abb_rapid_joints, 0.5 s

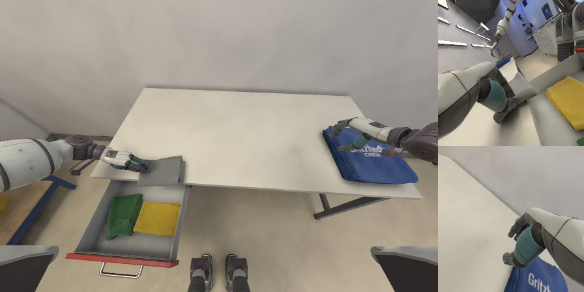R joints 66 101 -76 120 56 -17 33, 534 -518 988, 20 5 -98, 96 20 21, 46, tips 22 25 153, 30 91 154, 6 91 154. L joints 71 78 -91 95 154 -61 -118, 461 373 847, -2 -45 -89, 6 89 -45, 1, tips 19 -47 153, 26 -69 155, 5 -67 155. Torso joints 525. Base. Head 0 55. Camera 153 0 1489, 57 0 -82, 0 -100 0
T_ROB_R: MoveAbsJ [65.7,100.5,-76.0,120.1,56.1,-17.3,32.5], vmax, fine, tool0;
T_ROB_R: g_MoveTo 46.1;
T_ROB_R: Set_thumb [21.5,24.7,153.1];
T_ROB_R: Set_index [29.8,91.2,154.5];
T_ROB_R: Set_middle [5.8,91.1,154.3];
T_ROB_L: MoveAbsJ [70.5,77.6,-91.5,95.0,154.1,-60.9,-117.9], vmax, fine, tool0;
T_ROB_L: g_MoveTo 1.4;
T_ROB_L: Set_thumb [19.2,-46.6,153.0];
T_ROB_L: Set_index [25.7,-69.5,155.1];
T_ROB_L: Set_middle [5.2,-67.3,155.0];
Set_torso [525.2];
Set_base [0.0,0.0,0.0];
Set_head [0.0,54.9];

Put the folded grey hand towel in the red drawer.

T_ROB_R: g_MoveTo 46.5;
T_ROB_R: Set_thumb [21.2,24.0,153.4];
T_ROB_R: Set_index [29.8,91.1,154.5];
T_ROB_R: Set_middle [5.8,91.6,154.6];
T_ROB_L: MoveAbsJ [70.4,77.6,-91.4,94.5,153.7,-61.2,-117.9], vmax, fine, tool0;
T_ROB_L: g_MoveTo 0.0;
T_ROB_L: Set_thumb [26.2,-82.8,136.8];
T_ROB_L: Set_index [29.1,-44.2,143.4];
T_ROB_L: Set_middle [6.6,-54.5,148.2];
Set_base [0.0,0.2,0.0];
